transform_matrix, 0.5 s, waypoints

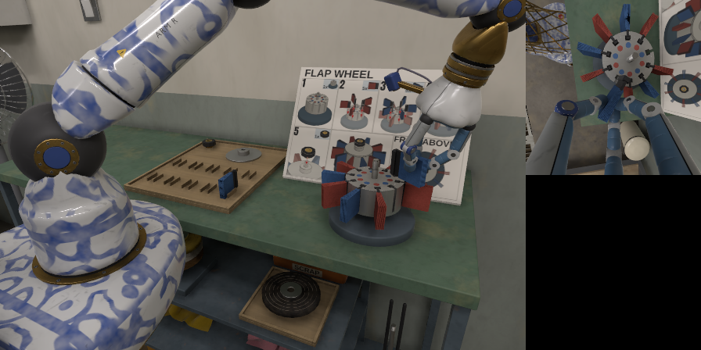R 395 -422 165, 11 27 -96, 84 -54 -6, 6, tips 0 -18 146, 7 4 144, -5 4 146. Base. Camera -208 -443 411, 80 42 -43, 45 -89 -5
matrix: 0.530 0.841 0.112 0.395 0.797 -0.539 0.273 -0.422 0.290 -0.056 -0.955 0.165; gripper: 0.006; thumb: 0.000 -0.018 0.146; index: 0.007 0.004 0.144; middle: -0.005 0.004 0.146
base: 0.000 0.000 0.000

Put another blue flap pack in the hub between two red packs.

matrix: 0.535 0.836 0.119 0.396 0.795 -0.546 0.265 -0.423 0.287 -0.047 -0.957 0.160; gripper: 0.000; thumb: 0.000 -0.004 0.139; index: 0.001 -0.003 0.139; middle: 0.003 -0.010 0.138
